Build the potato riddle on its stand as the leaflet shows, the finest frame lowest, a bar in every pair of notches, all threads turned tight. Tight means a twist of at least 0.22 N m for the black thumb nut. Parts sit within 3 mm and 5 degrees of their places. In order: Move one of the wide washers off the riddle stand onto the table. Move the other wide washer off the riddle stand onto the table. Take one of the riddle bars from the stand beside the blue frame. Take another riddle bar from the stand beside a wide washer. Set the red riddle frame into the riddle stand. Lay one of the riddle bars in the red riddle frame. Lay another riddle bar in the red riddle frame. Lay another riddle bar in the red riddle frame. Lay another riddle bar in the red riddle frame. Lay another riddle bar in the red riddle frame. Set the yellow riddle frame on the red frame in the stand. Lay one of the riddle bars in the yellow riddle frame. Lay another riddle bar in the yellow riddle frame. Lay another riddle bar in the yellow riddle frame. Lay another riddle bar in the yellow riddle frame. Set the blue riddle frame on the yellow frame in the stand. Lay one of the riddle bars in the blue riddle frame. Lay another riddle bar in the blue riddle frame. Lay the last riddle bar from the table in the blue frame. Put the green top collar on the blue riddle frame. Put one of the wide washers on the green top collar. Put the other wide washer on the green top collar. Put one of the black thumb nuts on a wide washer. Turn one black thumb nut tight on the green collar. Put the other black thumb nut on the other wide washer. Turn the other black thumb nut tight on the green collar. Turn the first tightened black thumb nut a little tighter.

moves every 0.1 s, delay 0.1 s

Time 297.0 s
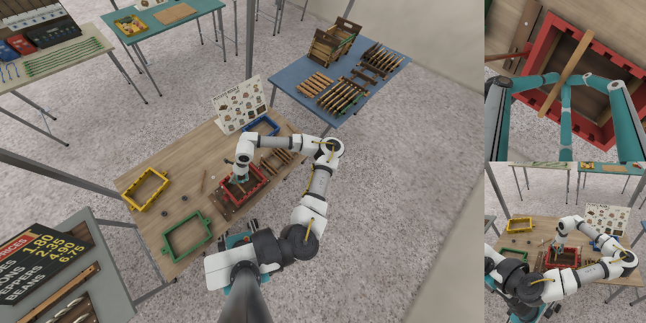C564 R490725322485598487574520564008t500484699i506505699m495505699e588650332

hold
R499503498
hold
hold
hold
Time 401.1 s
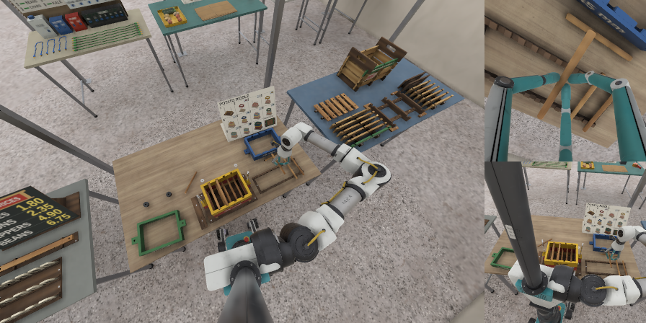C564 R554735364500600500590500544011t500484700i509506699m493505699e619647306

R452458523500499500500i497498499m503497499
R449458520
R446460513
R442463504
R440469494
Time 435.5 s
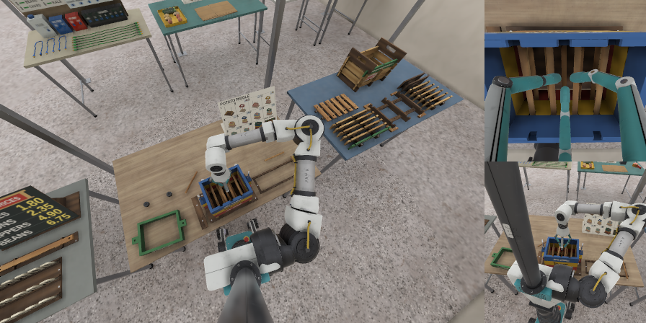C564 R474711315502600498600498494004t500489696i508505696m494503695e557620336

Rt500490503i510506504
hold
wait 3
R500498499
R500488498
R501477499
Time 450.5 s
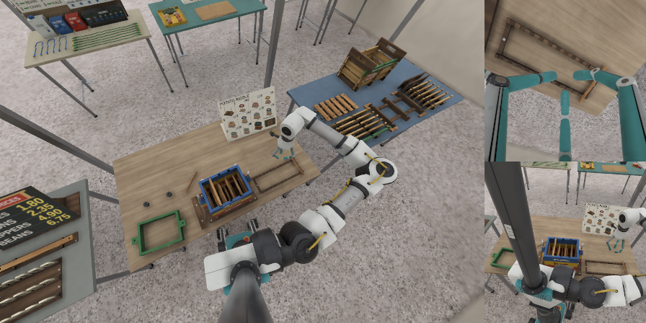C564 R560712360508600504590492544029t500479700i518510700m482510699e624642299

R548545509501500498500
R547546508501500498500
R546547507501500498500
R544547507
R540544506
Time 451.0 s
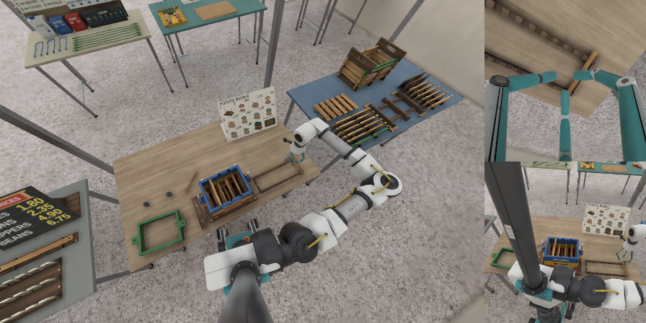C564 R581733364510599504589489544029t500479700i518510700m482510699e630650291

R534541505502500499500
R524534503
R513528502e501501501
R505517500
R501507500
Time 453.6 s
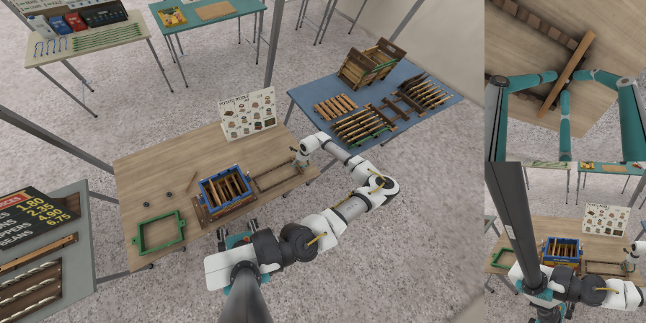C564 R594756366511599505589488544026t500480700i517510700m483510699e629653291

Rt500505500i495497500m504498500
Rt500505500i495497500m504498500
Rt500501500i495497500m504498500
Ri494497499m504498500
Ri494496499m504497500
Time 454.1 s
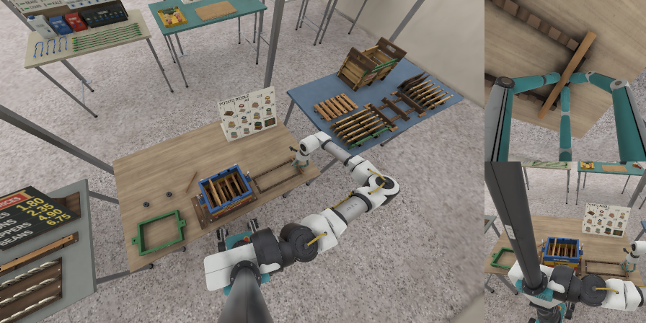C564 R594756366511599505589488544014t500484700i510506700m489507700e629653291

Ri499498499m504497500
Rm504497500
Rm505497500
Rm505496499
Rt500503499i498499500m502498499
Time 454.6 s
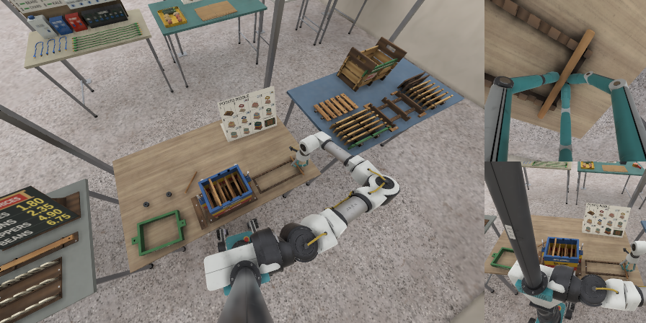C564 R594756366511599505589488544010t500483700i508505699m494505700e629653291

Rt500506498i495497498m503496498
hold
R498492498m504496498
R498481498i498497499
R493467496
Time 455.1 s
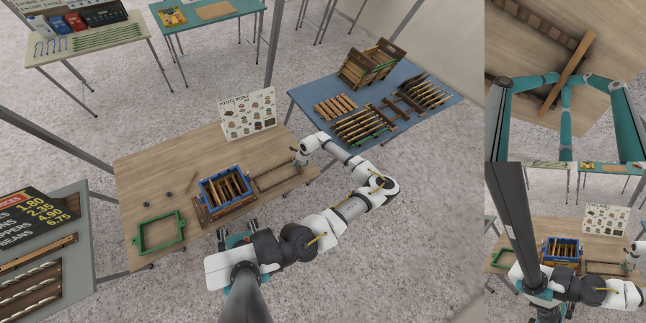C564 R594754366511599505589488544008t500484700i506505699m495505700e630652290

R486455493
R479447490
R475443488
R473441486499500501500
R472440486
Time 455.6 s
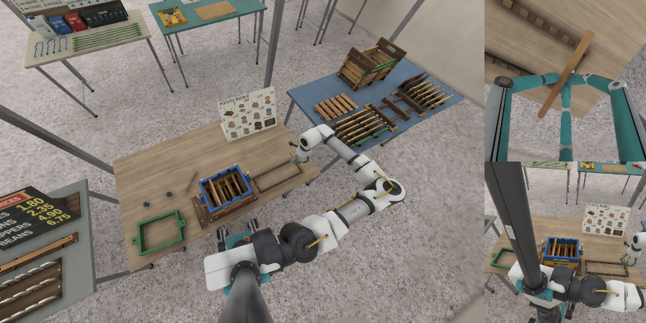C564 R586732363510599505589488544008t500484700i506505699m495505700e631650287

R472440486
R471440486499500501500
R471440486e494484509
R470441486498500501500e493483511
R468442485498500501500e491479513
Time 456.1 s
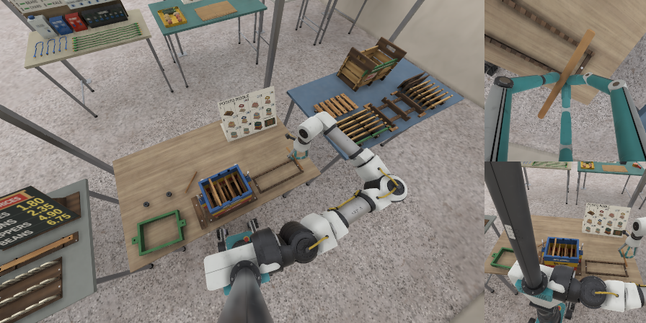C564 R573707357508600505589490545008t500484700i506505699m495505700e629645291

R465445483498500501500
R462447482499500501500
R459450480499500502500
R455456478
R451462476499500502500
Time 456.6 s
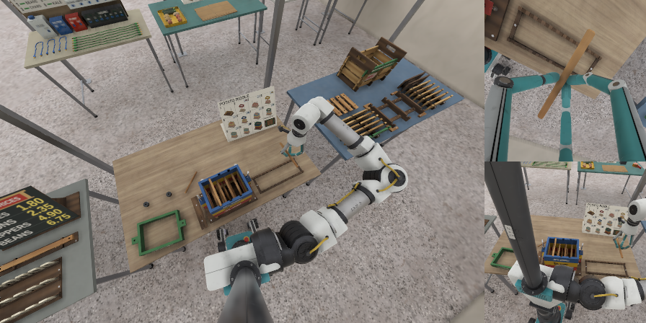C564 R557684349506600503589493545008t500484700i506505699m495505700e623635299

R447470474e479476520
R444479473499500502500e476477521
R442488472e475478521
R440496472499500502500e472481523
R440502471499500502500e469482523
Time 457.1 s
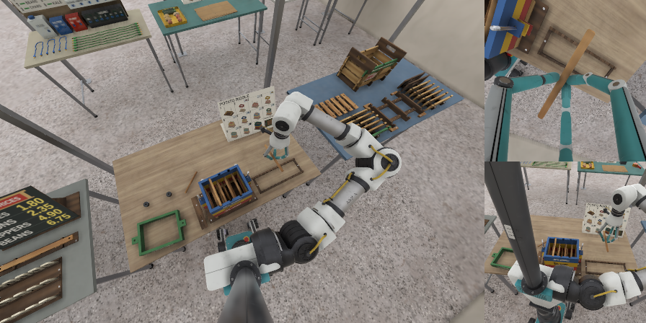C564 R532676338504600503589495545008t500484700i506505699m495505700e611623310

R440506471e467484524
R441510471499500502500e463486524
R442513472499500502500e462489524
R443518472499500502500e460490523
R444522473499500502500e457493523
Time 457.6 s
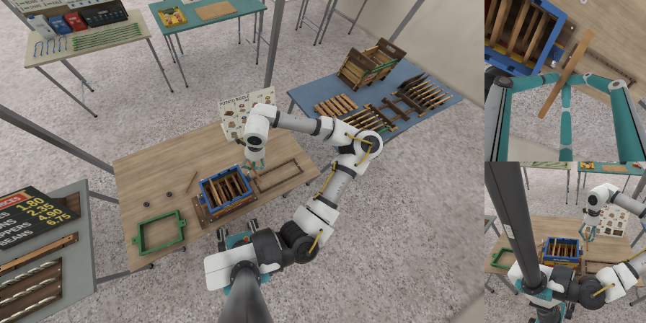C564 R507681326503600501589497545008t500484700i506505699m495505700e593616321

R445525473499500502500e455495522
R446528474499500502500i497498499m503496499e453498521
R450529476
R456527478500500502500
R467526483
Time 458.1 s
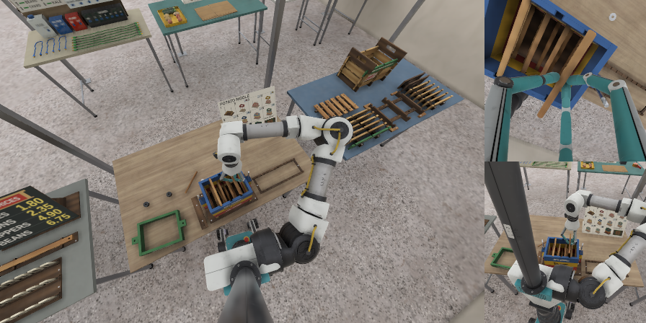C564 R485693315501600500589499545008t500484700i506505699m495505700e570613330

R481525489
R492520495
R498511498
hold
hold
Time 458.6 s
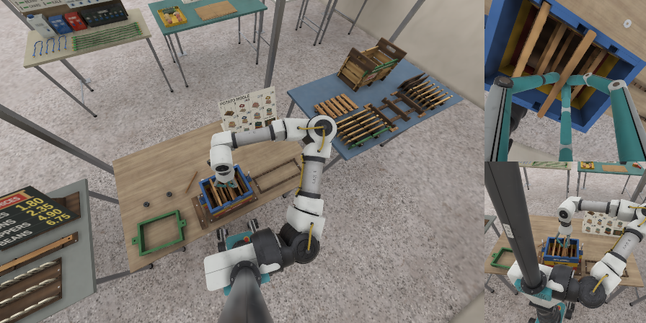C564 R480701313500600500589500545008t500484700i506505699m495505700e565616333

hold
hold
hold
R500500498
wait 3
R495500498499500499500
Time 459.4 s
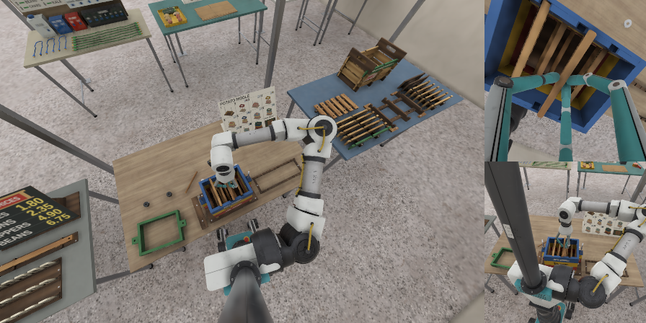C564 R480701313500600500589500545008t500484700i506505699m495505700e565616333

R491501497498499499500
R490503497498499499500
R492503497
R495503497
R497503497
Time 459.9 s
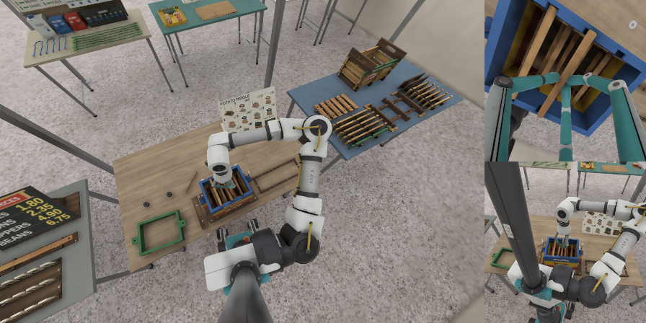C564 R477702312501600498589500546008t500484700i506505699m495505700e561617334

R498504498
R499506499e503502501
R500507499e503503501
R500506499e502504501
R499504498e502503501
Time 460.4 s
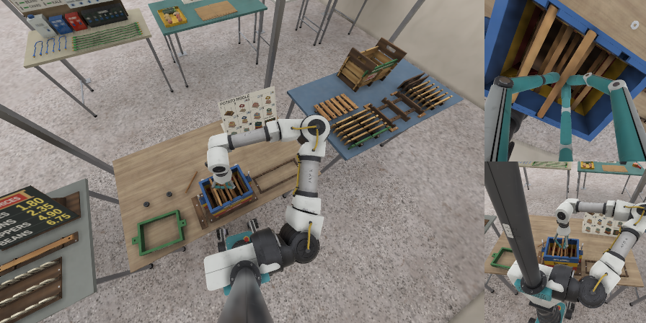C564 R477705312501600498589500546008t500484700i506505699m495505700e561618335

Re502501500
hold
hold
hold
Ri498497499m504496498
Rt500502499i501499499m500498498
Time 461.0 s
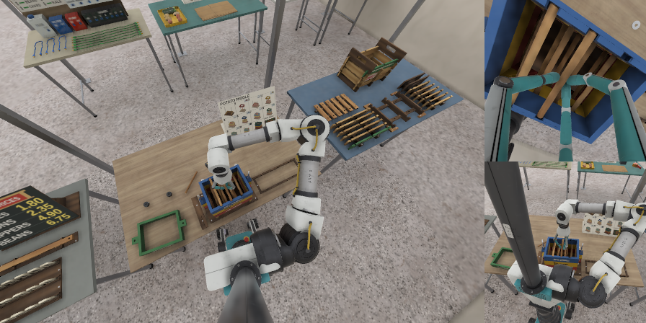C564 R477706312501600498589500546008t500484700i506505699m495505700e561618335

Rt500499499i507502500m493502499
Rt500496500i511505501m488505500
Rt500496500i511505501m488505500
Rm493504500
Ri502501500m498501500
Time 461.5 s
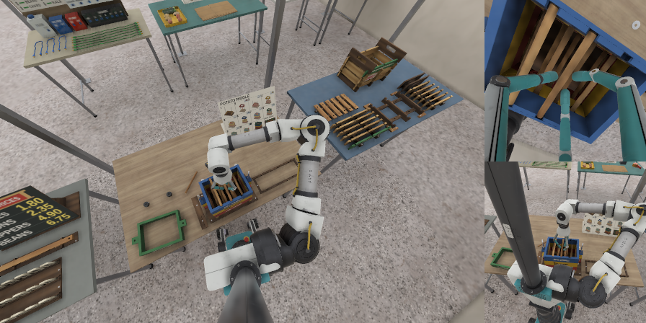C564 R477706312501600498589500546028t500479699i518511699m482510699e561618335

hold
R499497499
R499488499
R496478502500501500500
R482478511500504500500
R466485522500507500500
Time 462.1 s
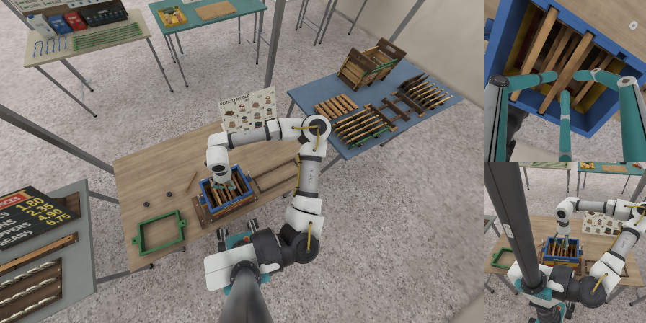C564 R475700313501600498590500544029t500479699i518511699m482510699e560616334

R453493530500510499500
R447497534500512500500e457500503
R445499534501514500500
R445500533502516500500
R445505531502517500500
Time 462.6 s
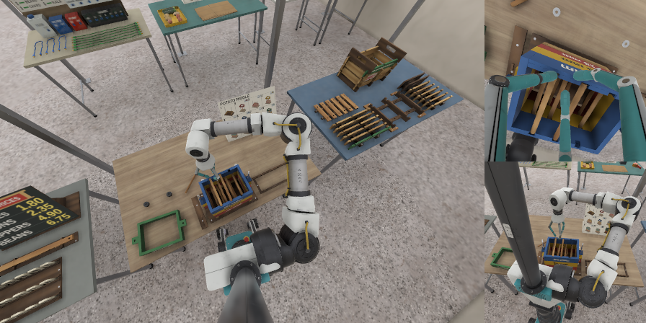C564 R453699328501600497596499527029t500479699i518511699m482510699e540616335

R445512528502518501500
R449525521502518501500
R453537514502518501500
R459547506502518501500
R463552502502518501500
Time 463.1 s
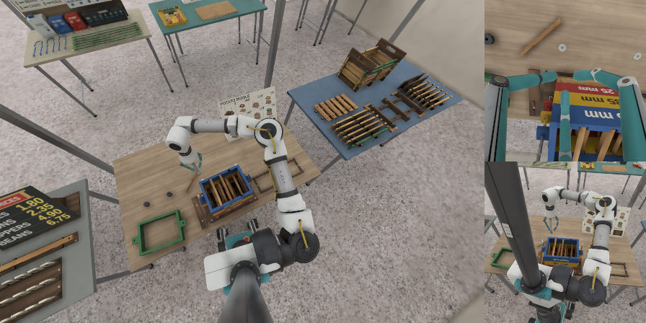C564 R432711337501600498600499499029t500479699i518511699m482510699e519625334

R467555498501517501500
R470557496501516501500e467532495
R472558495501515501500
R473557494502514501500
R476552494502511501500
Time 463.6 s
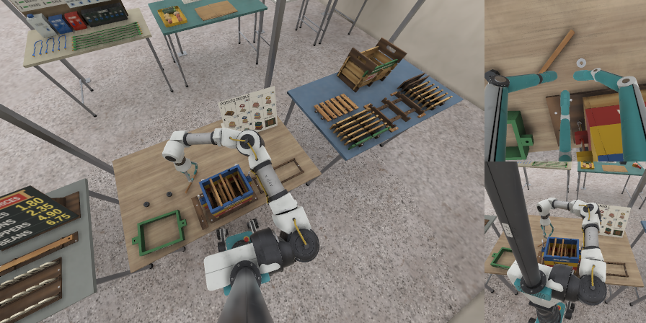C564 R419736336501600499597499475029t500479699i518511699m482510699e504639332

R480547495501509501500
R487538497
R493530498
R497518499501501500500
R499508498
